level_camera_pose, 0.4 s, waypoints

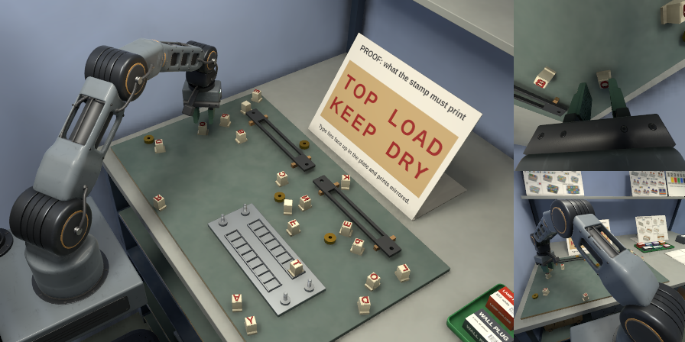R -148 991 1270, 0 100 0, -100 0 9, 30. Base. Camera 1070, 0 69 73, 100 0 0
R463748567500600500400500509030 B500500500

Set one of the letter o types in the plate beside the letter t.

R462748571499600500401499511030
